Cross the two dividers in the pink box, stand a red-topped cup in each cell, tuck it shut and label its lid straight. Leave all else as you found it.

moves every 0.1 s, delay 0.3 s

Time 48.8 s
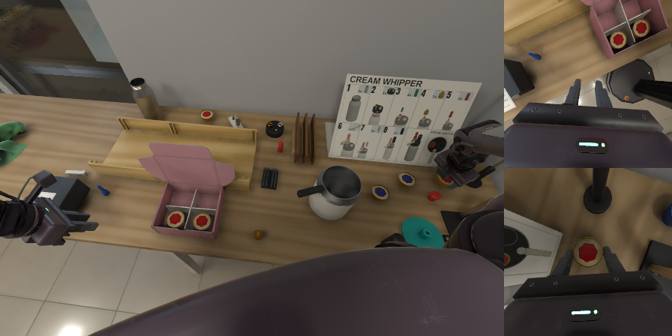C556 R675670356541590513530500405057e619558296 L403635302522593530581500441027e375558209 E482556

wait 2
R500485498
R498471498501499500500
R489463498501497500500
R476462498500494500500
R462464498500489500500
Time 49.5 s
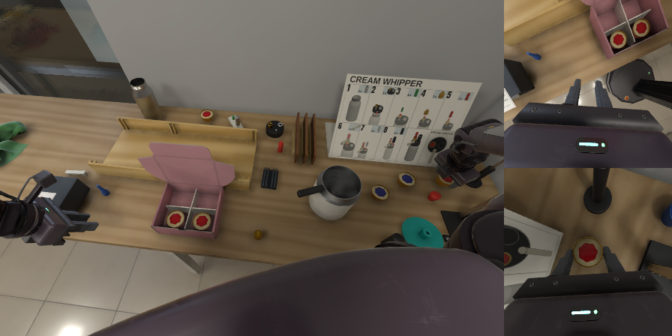C556 R675668356541590513530500405057e620557295 L403635302522593530581500441027e375558209 E482556

R452468498500486499500
R447469499500485499500
R445470499500484500500
R445471499499484500500
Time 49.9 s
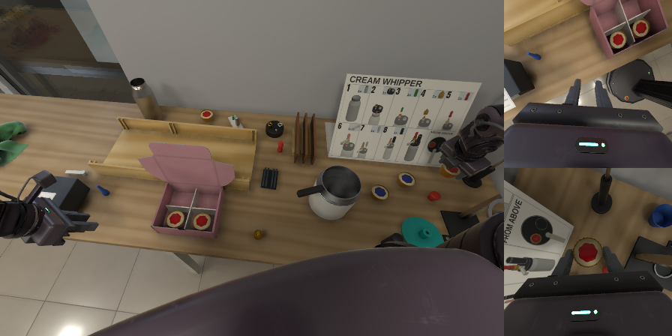C555 R668654356540590517537501407057e627551280 L402635302522593530581500441027e375558209 E482556

R445471498499484500500
R445473498500484501500
R444475497500485501500
R442479497500486500500
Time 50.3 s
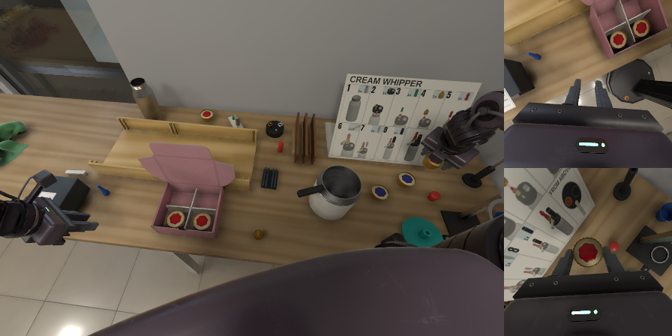C555 R642639356536590527560500420057e630550268 L403635303522593530581500441027e375558210 E482556

R440483498499486500500e498504514
R439488498499486501500
R439491498500487501500
R439496496500487500500
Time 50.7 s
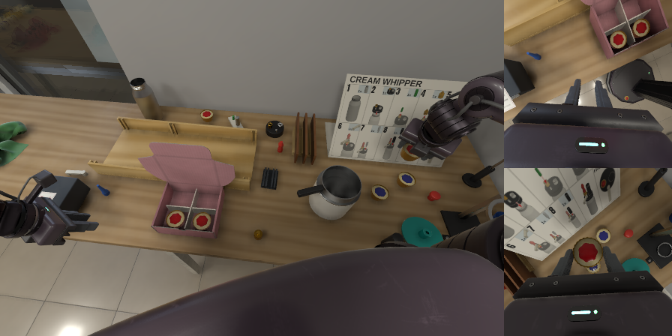C555 R618628355529589534577500436057e630549266 L403635303522593530581500441027e375558210 E482556

R438498497500487500500
R439499497499488500500
R439500496499488500500
R439500496500488501500
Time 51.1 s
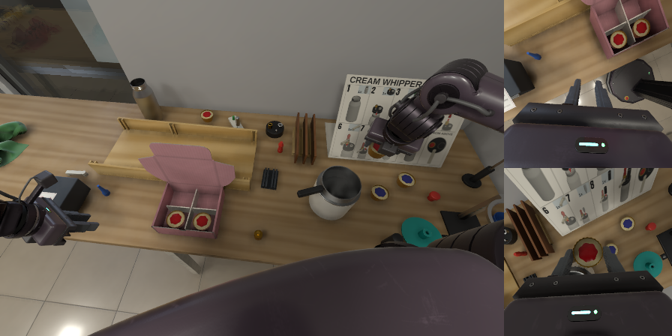C555 R594624354522590539587500451057e629550276 L403636303522593530581500441027e375558210 E482556

R439499495500488501500
R439501492500489500500e465491548 Le499501502
R440503489500490500500e457481548
R443505484500491500500e449474545
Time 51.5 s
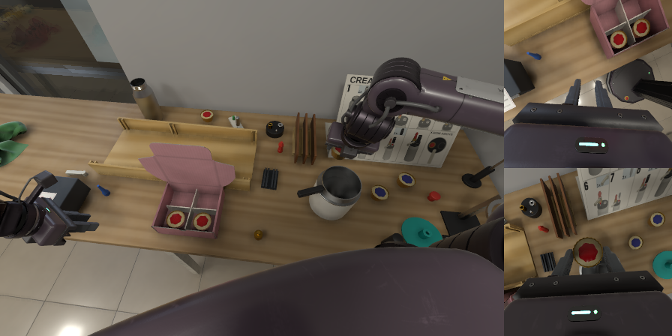C556 R564624353513590542596500471057e621549295 L403636302522593530581500441027e376558209 E482556

R445509477500493500500e441469541
R450512471500496500500e433468535
R453515466500497501500e424474528
R456517463e422487521
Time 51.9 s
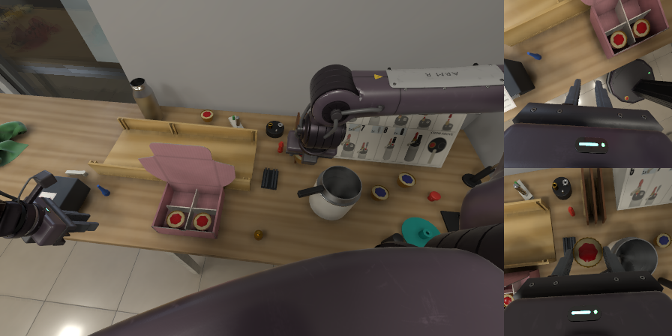C556 R537626348506590543599499486057e602542315 L403636302522593530581500441027e376557209 E482556

R457518462e417493512
R457520464e413494501
R455520469e422503494
R451520477e436516491
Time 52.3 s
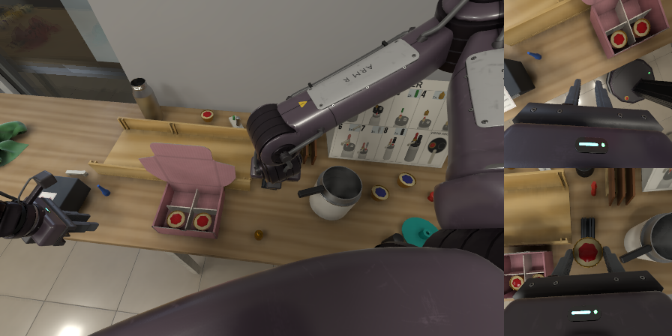C556 R516633334504590544600500491057e570531328 L403636302522593530581500441027e376557209 E482556

R448521486e447522489
R449521498
R452519507
R459515510500500500500
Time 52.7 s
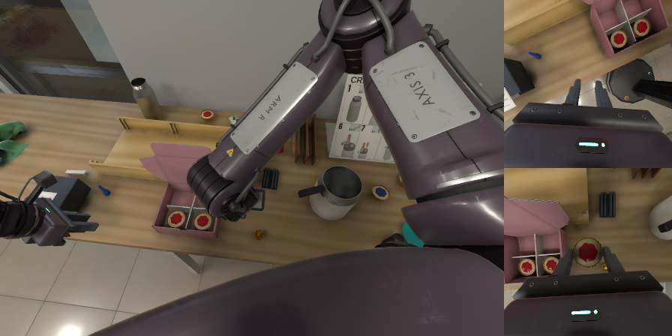C555 R499641322504590544600500491057e536533327 L403636302522593530581500441027e376557209 E482556

R467511509
R476508507e489514494
R485505504
R494502502
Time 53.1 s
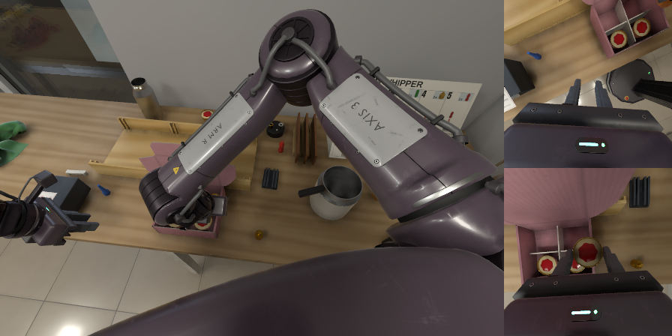C555 R474650323505590544600499490057e520542321 L403636302522593530581500441027e377557209 E482556

hold
hold
R501499499
R501500501
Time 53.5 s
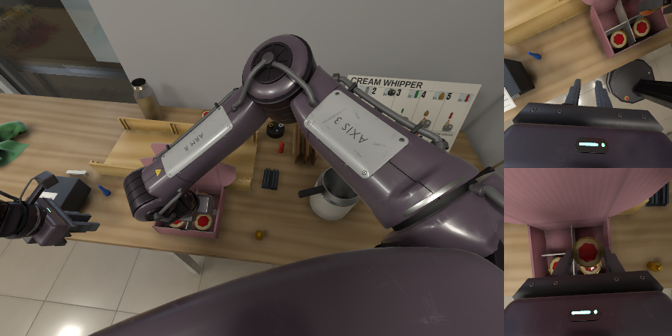C555 R466654325505590544600499491057e516547319 L404636302522593530581500441027e377557210 E482556

R503503509500500501500
R504507517
R504511518
R504514514e506515504
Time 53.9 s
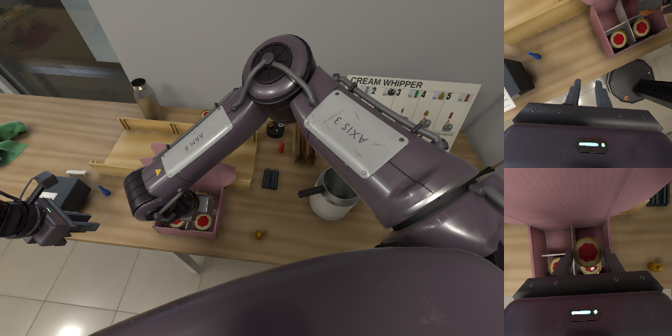C555 R466654325505590544600499491057e516547319 L403636302522593530581500441027e376557210 E482556

R502517508500499501500e507522503
R502519501e502519500 Le500503501
R502517499500500500500e500520498
R501515498e503522499
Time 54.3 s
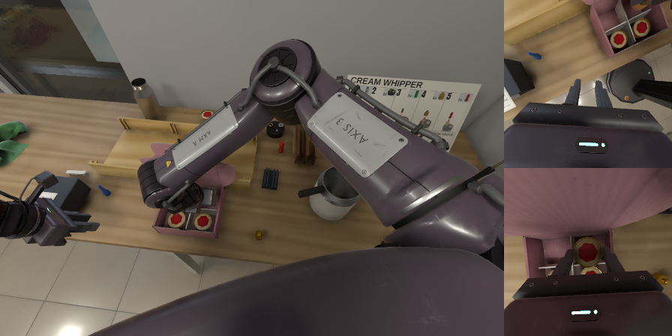C555 R467659333504590544600500491057e519550321 L403636302522593530581500441027e376557209 E482556

R501512499
R502511500500500500504
R501506500
hold
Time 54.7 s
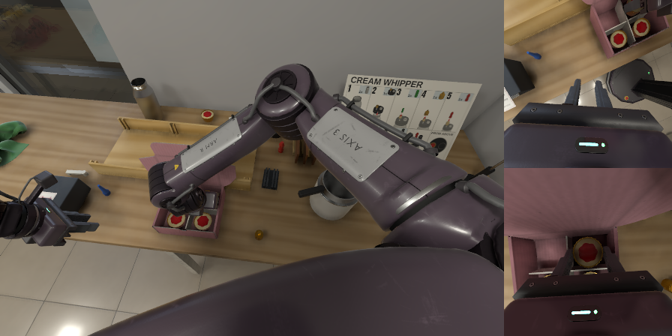C555 R467667333504590543600500491057e521559321 L403636302522593530581500441027e377557209 E482556

hold
hold
hold
hold
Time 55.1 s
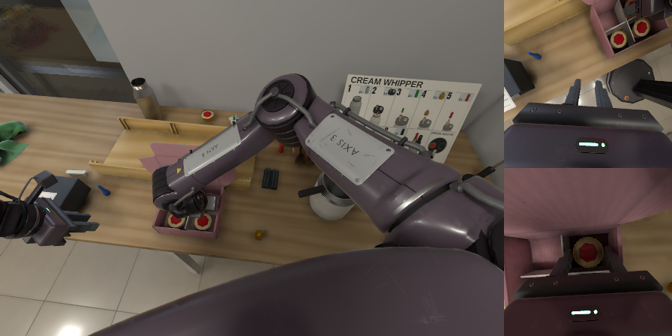C555 R467670333504590543600500491061e520561321 L403636302522593530581500441027e377557209 E482556

hold
hold
R503499500
R504499500
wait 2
R501498499
R501491499
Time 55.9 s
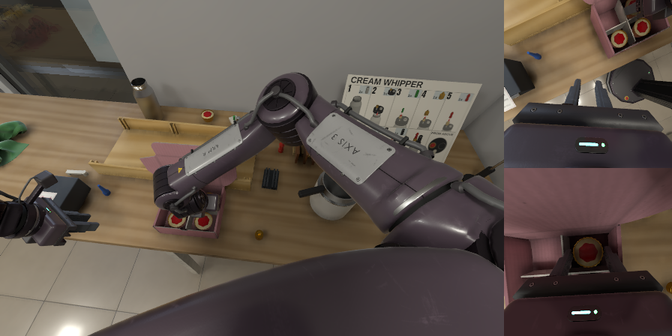C555 R468670334504590543600500491061e521561321 L403636302522593530581500441027e377557209 E482556

R502482499
R503472496
R506466492
R520468485500501500500e512478508
R535472478500502500503e513471507
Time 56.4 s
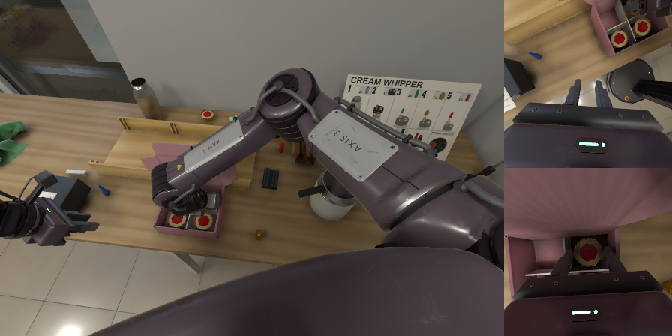C555 R468666334504590543600500491061e522559322 L403636302522593530581500441027e377557209 E482556

R544475476501502500500e512462504
R549478478501503500505e512462502
R552479488500503499500e522468504
R553480500500503499507e536475507
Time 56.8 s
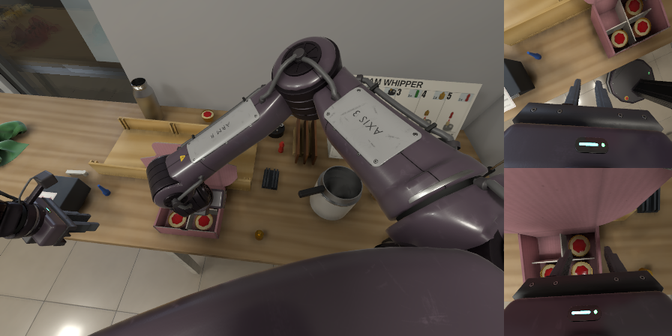C555 R474654329504590543600500490061e527548325 L404636302522593530581500441027e377557209 E482556

R551483515500503500500e547480507
R547486528500503500500
R543489538500503499500
R538494542500502499504
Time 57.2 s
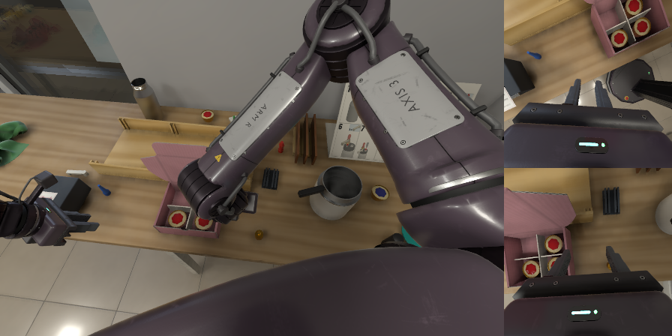C555 R498642323506589544599501486068e538533328 L403636302522593530581500441027e377557210 E482556

R532498545501502500500e558510497
R530501547501503500500e557525496
R529505549e547528494
R527508551501502500503e536527493
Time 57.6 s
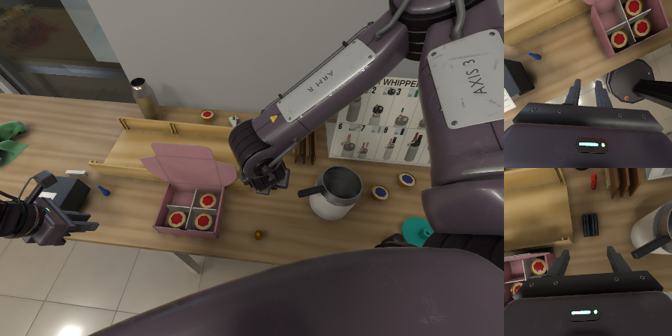C556 R516638338508590544598500482072e562527328 L403636302522593530581500441027e376557209 E482556

R525509550501502500500e524521494
R524509550501502500500e511511497
R522509551501502500500e503507499
R522509550501502500503e500514502
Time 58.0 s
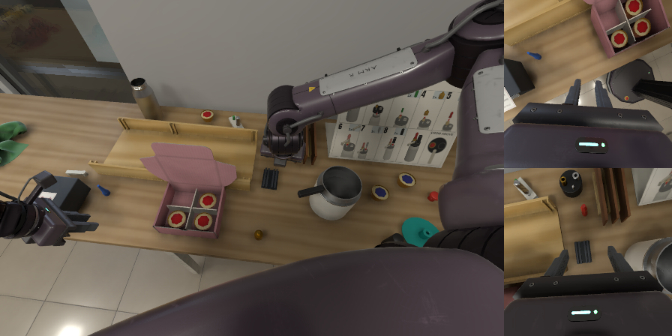C556 R528640360509589544598500479075e584538326 L403636302522593530581500441027e376557209 E482556

R522508548501502500500e498515502
R521508544501502500500
R517507538501502500500
R513505531
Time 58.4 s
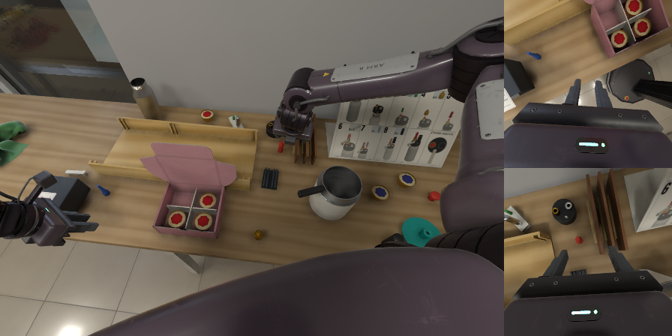C556 R538644383511589544597500475078e588543325 L403636302522593530581500441027e376557209 E482556

R509503523501501501500
R507502514
R504500507
hold
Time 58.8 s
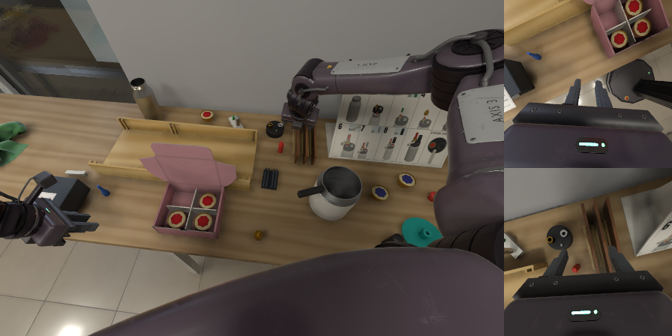C556 R546648401513589544596500472078e584548326 L403636302522593530581500441027e376557209 E482556

hold
hold
hold
hold
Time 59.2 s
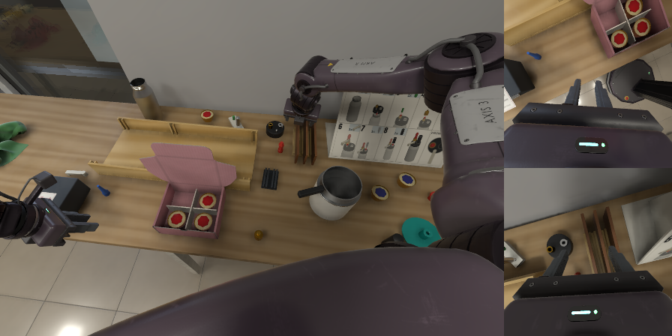C556 R547649406513588545596501472078e583549327 L403636302522593530581500441027e376557209 E482556

hold
R500500498
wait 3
B502502502
B509508510
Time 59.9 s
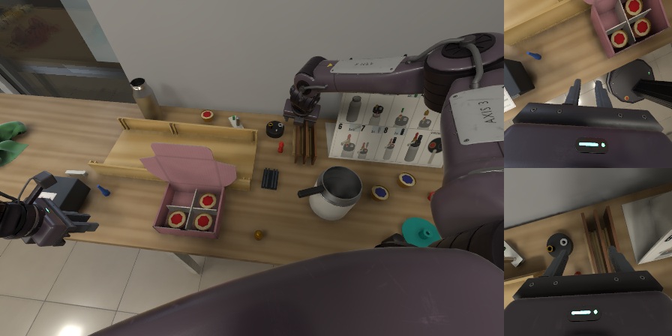C556 R547649405513588545596501472078e583549327 L403636302522593530581500441027e376557209 E482556

B519516520
B528523529
B534529536
B539534542
B540535543
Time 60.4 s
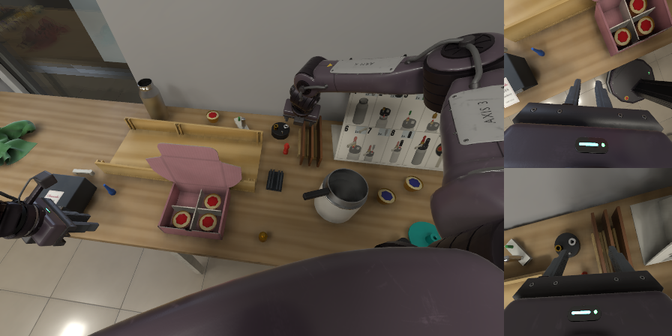C555 R546649406512588545596502472078e580549328 L402635303521593530581501441027e373558211 E482556

B539534542
R503497496 B536531539
L503498496501500500500 B531526534
B523520525
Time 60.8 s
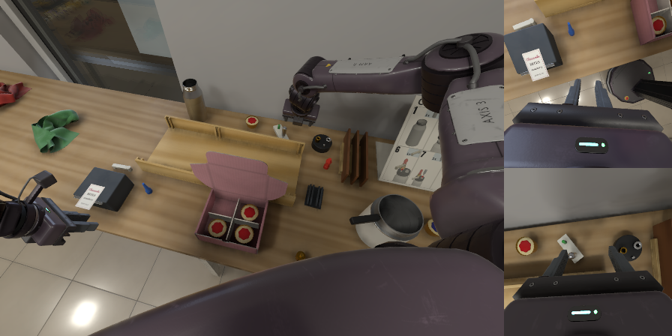C556 R547649405513589545596501472078e583549326 L403636302522593530581500441027e376557208 E482556

R504499499500500500500 B514512515
hold
hold
hold
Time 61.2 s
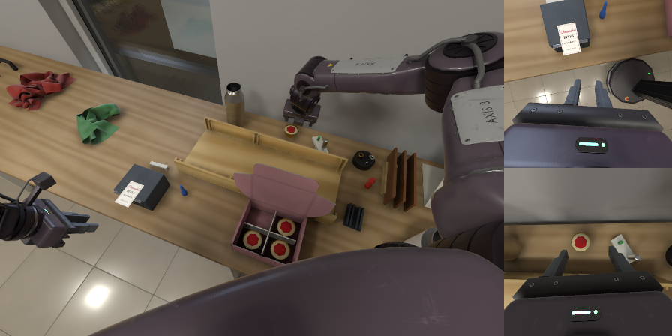C556 R548649405513588545596500472078e585548326 L404636301523592531581500441027e378556207 E482556

hold
hold
hold
L498500500
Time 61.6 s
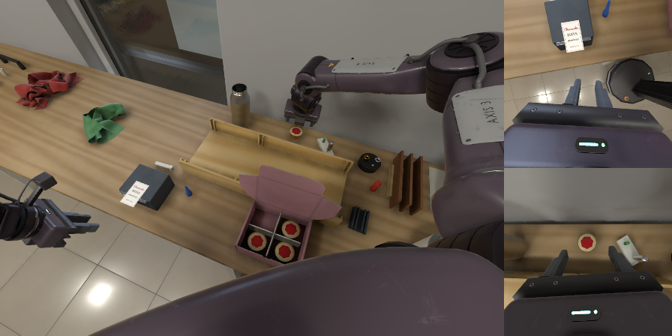C556 R548649405513588545596501472078e583548327 L403635302522593531581500441027e375556208 E482556

hold
hold
R502499498
R501502500
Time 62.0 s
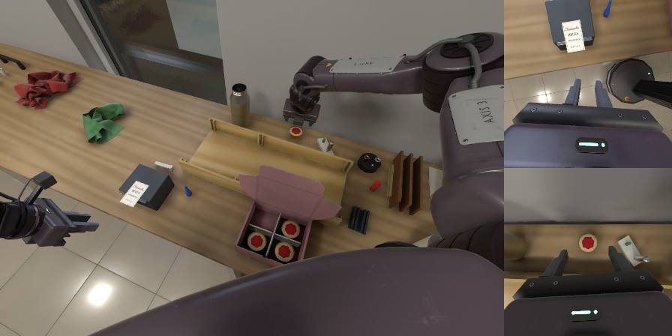C556 R547649405513588545596500472078e583549326 L403636302523593531581500441027e376557208 E482556

R501510505
R502518509500500500497
R503523511
R504523511
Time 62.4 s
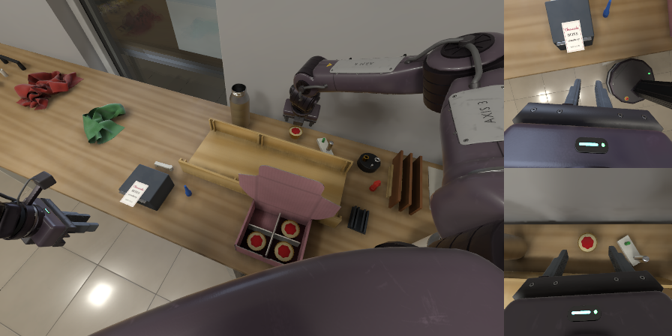C556 R547649406513588545596500472078e582549327 L403636302522593531581500441027e376557209 E482556

R504522508500500500497
R503520505
R502518503501500500497
R501515501
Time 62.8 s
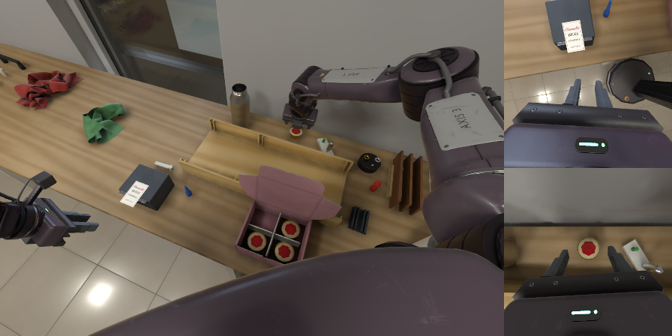C556 R548658410513589545596500472075e576555328 L403636302522593531581500441027e376557208 E482556

R500513499500500500497
R501510499
R501505499
hold
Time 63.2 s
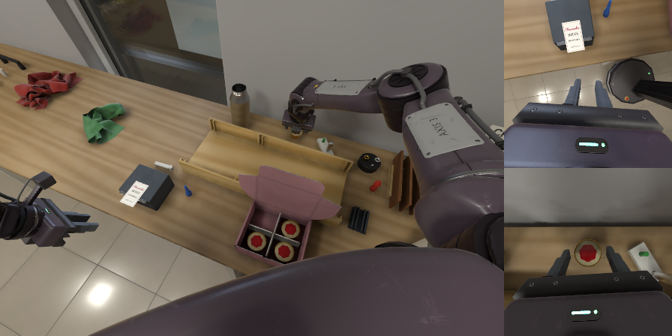C556 R549667413513588545596500472069e572562329 L403636302522593531581500441027e376557208 E482556

hold
R501498499500500500497
R501499499500500500496
hold
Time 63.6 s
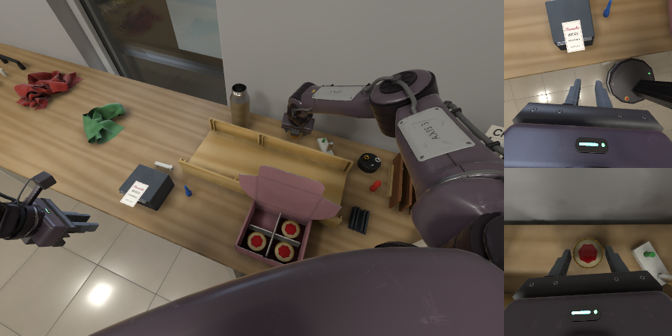C556 R549671413513589545596500472066e570564328 L403636302522593531581500441027e376557208 E482556

R501499498500500500497
hold
R501499499501500500497
hold
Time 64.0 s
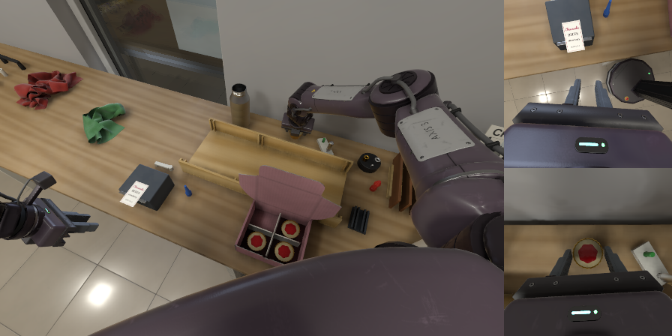C556 R549671413513589544596500472062e570564328 L403636302522593531581500441027e376557208 E482556

hold
hold
hold
R501486499
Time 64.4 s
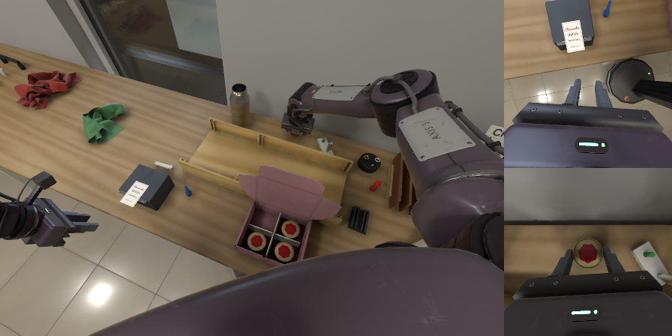C556 R549670413513588545596500472057e570564328 L403636302522593531581500441027e376557208 E482556

R501472499
R501463499
R499460497
R493458496500498500500e507475500
R486458494499495500500e504475500 Le500503504
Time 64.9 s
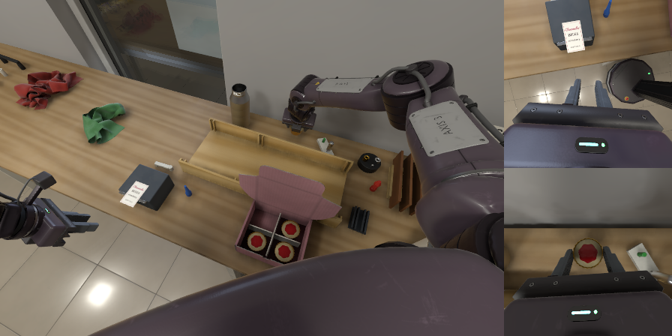C556 R549665413513588545596500472057e573560328 L403636302522593531581500441027e376557208 E482556

R476460491499492500500e501478500
R468462488500490500500e500480499
R466465487500490500500e497482499
R468469487500490500500
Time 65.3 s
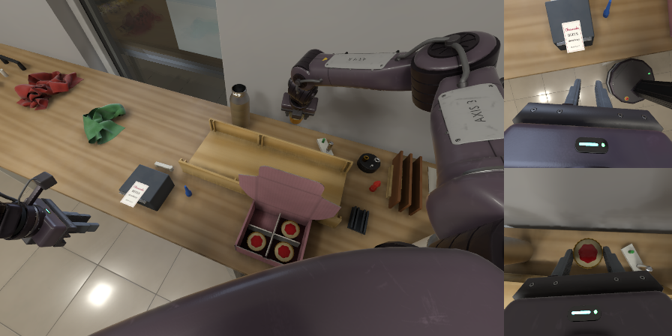C556 R544645411511588545597500477057e578549328 L403636302522593531581500441027e376557208 E482556

R473475488500491500500
R478479491500493501500
R485484493500495501500
R490488495500497500500
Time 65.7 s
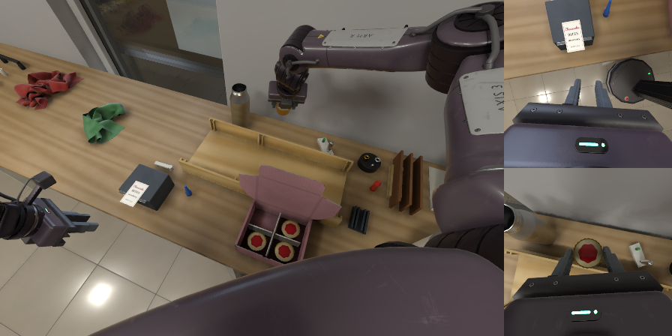C556 R531631406504588547600500491057e579540327 L403636302522593531581500441027e376557208 E482556

R495495497
R499498499
hold
hold
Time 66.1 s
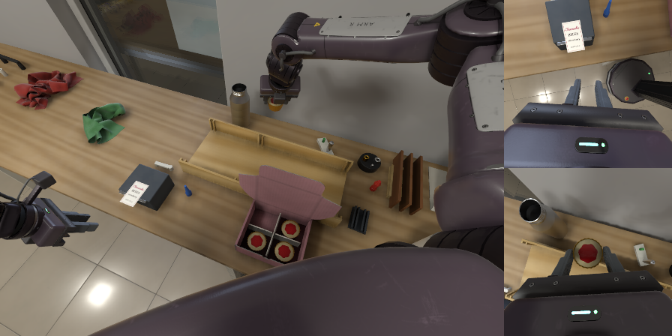C556 R523624403500588547600500499057e578537327 L403636302522593531581500441027e376557208 E482556

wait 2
B497502494
B491505483
B484509470
B478512459
